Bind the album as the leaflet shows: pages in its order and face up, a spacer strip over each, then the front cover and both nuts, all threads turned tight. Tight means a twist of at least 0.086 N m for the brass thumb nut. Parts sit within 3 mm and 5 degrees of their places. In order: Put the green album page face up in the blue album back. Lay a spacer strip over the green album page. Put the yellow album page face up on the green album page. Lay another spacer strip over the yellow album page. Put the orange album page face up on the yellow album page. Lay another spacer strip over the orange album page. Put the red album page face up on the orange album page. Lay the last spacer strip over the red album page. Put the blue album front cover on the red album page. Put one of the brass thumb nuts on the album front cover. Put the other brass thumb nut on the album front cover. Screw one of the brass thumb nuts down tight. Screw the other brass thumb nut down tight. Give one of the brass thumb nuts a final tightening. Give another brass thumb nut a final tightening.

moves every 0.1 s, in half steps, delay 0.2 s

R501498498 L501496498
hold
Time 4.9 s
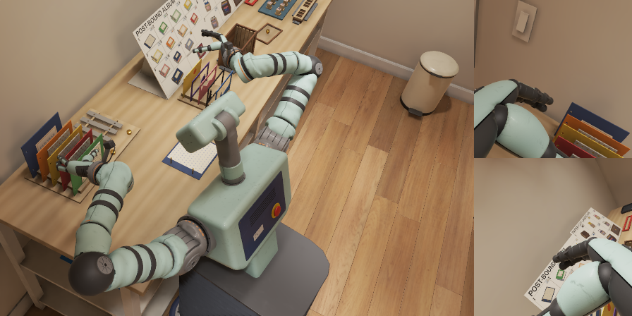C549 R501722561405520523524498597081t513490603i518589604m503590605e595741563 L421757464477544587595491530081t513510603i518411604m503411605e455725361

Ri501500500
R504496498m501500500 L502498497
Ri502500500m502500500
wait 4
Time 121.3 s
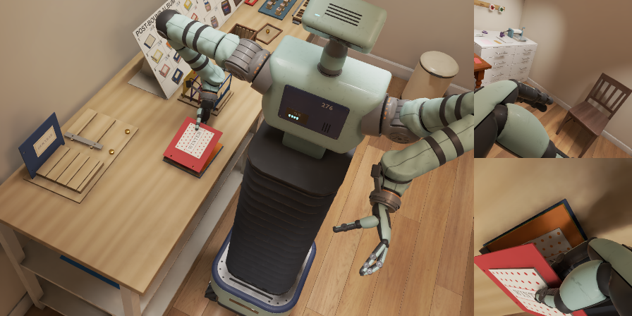C549 R504805542476508403512599506001t513532605i520545605m506546604e477716572 L586700369418544463455491589081t513510603i518411604m503411605e671651435

R502500501507500498500
R503498502504500498500
R503498502
R502498504
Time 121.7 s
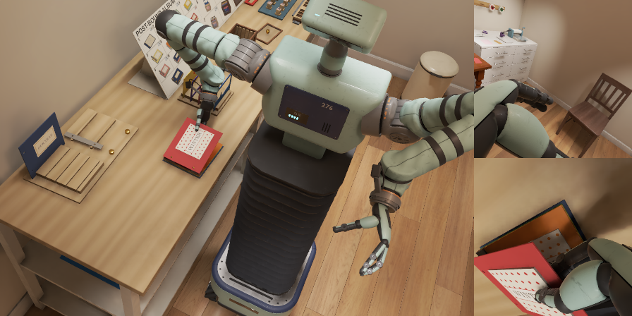C549 R504806542477511403513599508001t513532605i520545605m506546604e476716572 L586700369418544463454491589081t513510603i518411604m503411605e671651435

R504498505
R505498504
R503498502
R502500501503500500500
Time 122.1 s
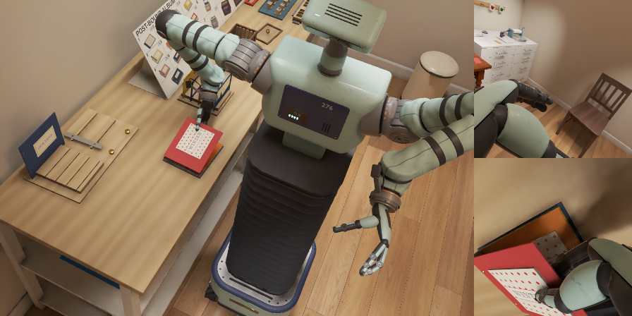C549 R505806543477512403514599509001t513532605i520545605m506546604e476717572 L586700369418544463454491589081t513510603i518411604m503411605e671651435

R501504498504500498500
R501506498504500498500
R500504497504500498500
hold
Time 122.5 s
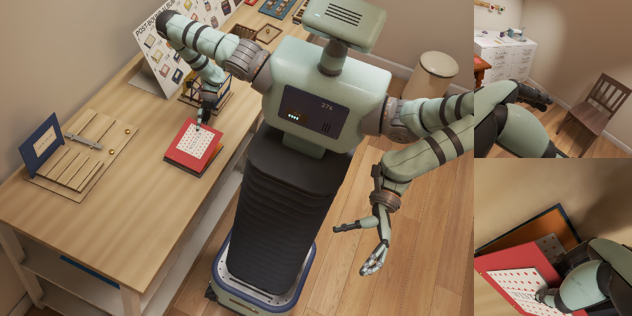C549 R505807543477513404514598510001t513532605i520545605m506546604e476717572 L586700369418544463454491589081t513510603i518411604m503411605e671651435

R500498500
hold
hold
R503500500511500496500
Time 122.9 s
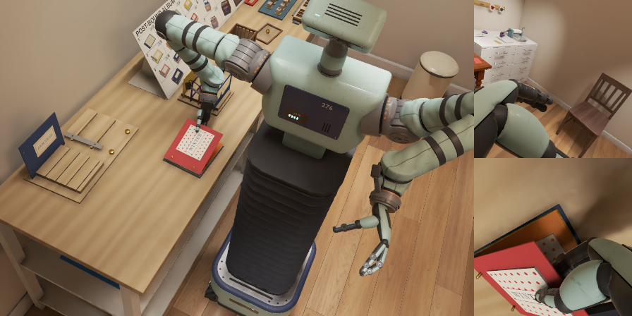C549 R505808543477515404515598512001t513532605i520545605m506546604e476717572 L586700369418544463454491589081t513510603i518411604m503411605e671651435

R503504500520500490500
R502512501523500487500
R502518504524500488500
R503520502523500490500
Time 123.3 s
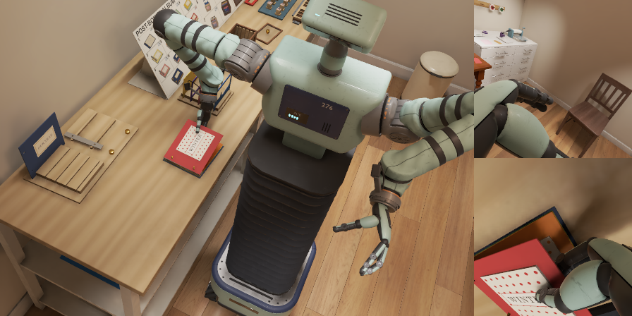C549 R505810544478526406520596521001t513532605i520545605m506546605e475715570 L586700369418544462454491589081t513510603i518411604m503411605e671651435

R503520502520500490500t501505498i499498499m499498499
R503510502512500494500t500501500i500499500m500499500
Rt500499500i500501500m500500499
R502498501501500498500t500498500i500501500m500500499
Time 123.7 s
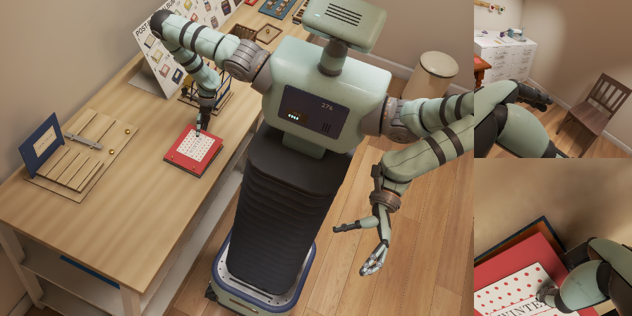C549 R506815544480541411527589536001t513533604i520545605m506548605e473714567 L586700369418544463454491589081t513510603i518411604m503411605e671651435

Rt501498500i500502500m500501499
Rt501497500i500503500m500503500
Rt501496500i500504500m500505500
Rt500496500m500506501
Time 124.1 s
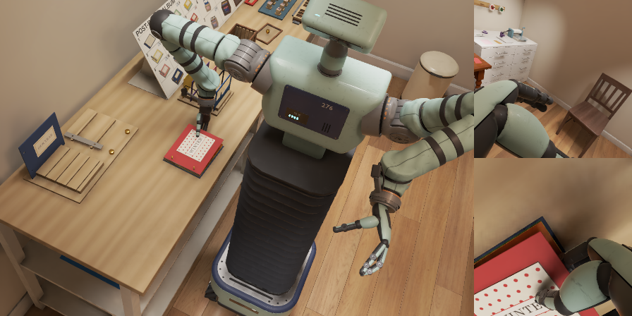C549 R506815545481543412528589536005t513530605i520547605m506548604e472713567 L586700369418544463454491589081t513510603i518411604m503411605e671651435

Rm501507501
Rt500499500
Rm501507502
Rm501508502
Rm501508502
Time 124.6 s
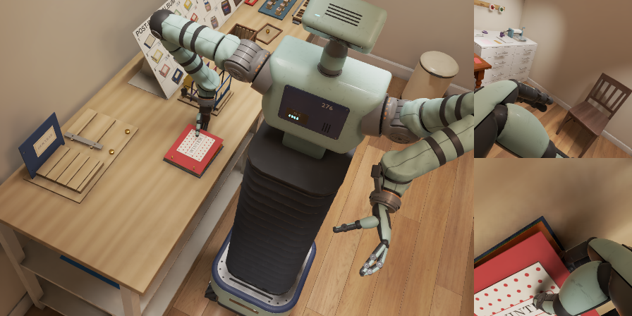C549 R506815545481543412529589537011t513526605i520550605m506549603e472713567 L586700369418544463454491589081t513510603i518411604m503411605e671651435

Rm501509503
hold
hold
Rm500508502
Rm500508502
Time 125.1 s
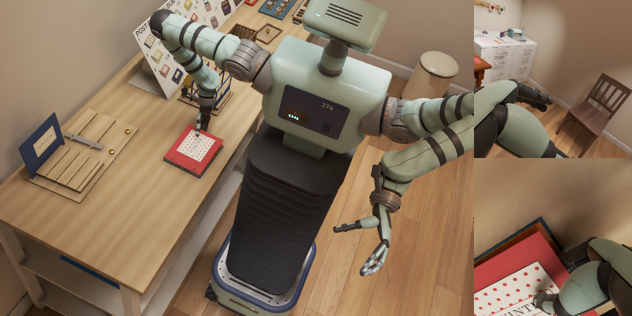C549 R506815545481543412529588537012t513526605i520550605m506551604e472713567 L586700369418544463455491589081t513510603i518411604m503411605e671651435

hold
hold
Rm501507502
hold
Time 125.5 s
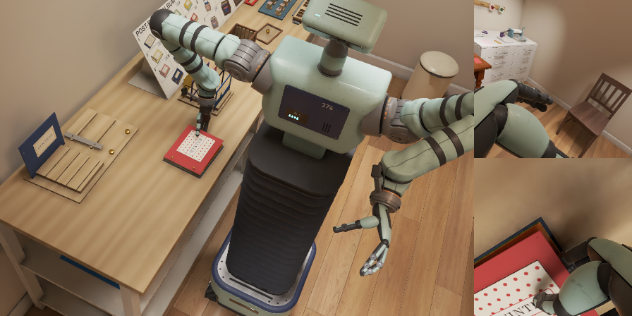C549 R506815545481543412529588537013t513526605i520550605m506553605e472713567 L586700369418544463454491589081t513510603i518411604m503411605e671651435

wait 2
R506500515512498494500m501506501
R514498528528498486500
R516496532535500484500m501505501
R514490531532500484500i500502500m500504501
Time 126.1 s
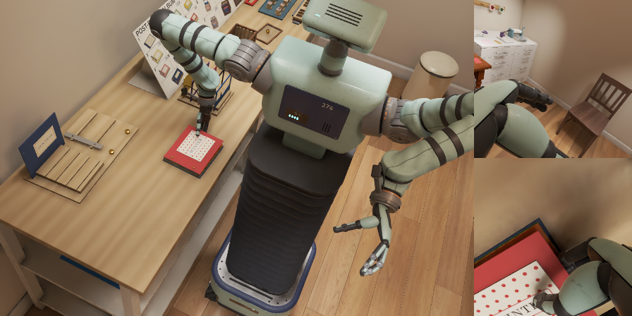C549 R507815547483550415531585543013t513526605i520550605m506553605e471711565 L586700369418544463454491589081t513510603i518411604m503411605e671651435

R509462517520500490500m499496500
R500436503506496499500t500497500i500504500m499498499
R476436492497482510500t499494500i500507500m499501499
R449450484493466520500t499497500i500503500m499500499
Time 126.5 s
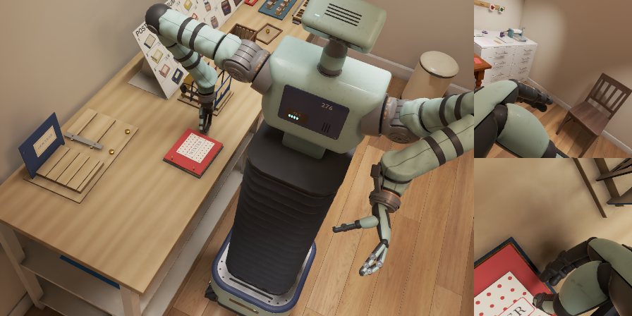C549 R509812552488566426539572557016t513526604i520552605m506558606e470704563 L586700369418544462454491589081t513510603i518411604m503411605e671651435

R432470483492450527500t500496500i500505500m500503500
R425486483493438532500m500502500
R422494480495432536500
R423496482495432536500
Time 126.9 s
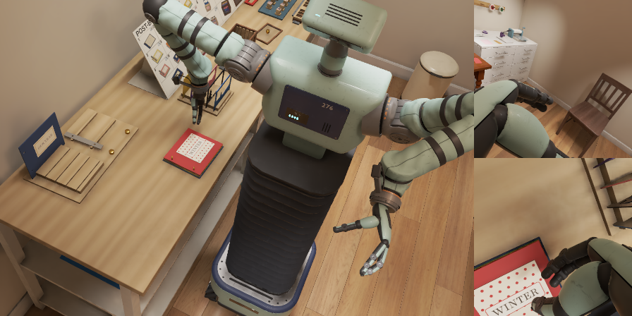C549 R498801550502562422508578562023t513521605i520558605m505557605e469689556 L586700369418544463454491589081t513510603i518411604m503411605e671651435

R421496482495434536500t500499500
R417496480496434535500
R417498477498432536500
R415500476499432534500
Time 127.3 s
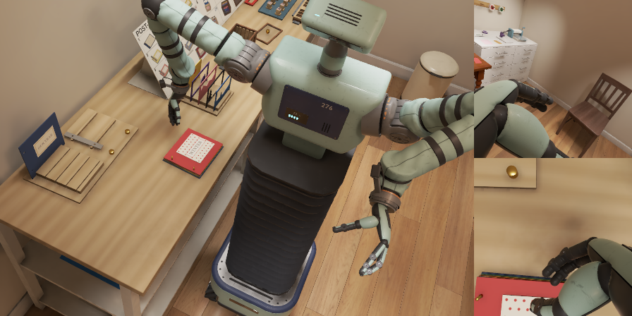C549 R483801546523563426461576552026t513520604i520559605m505559605e469687554 L586700369418544463454491589081t513510603i518411604m503411605e671651435

R414500477500434533500
R414500477500432536500
R413502476500432536500
R413502476503434535500
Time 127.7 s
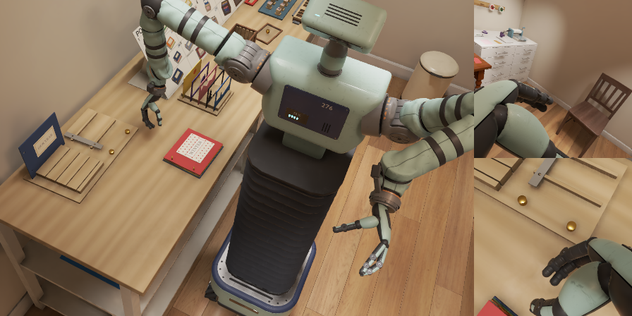C549 R464802542541571443424561520027t513520604i520559605m505559605e469686553 L586700369418544463455491589081t513510603i518411604m503411605e671651435

R413502479503436535500
R413502479502436537500
R413502479504436538500
R415504480502438540500
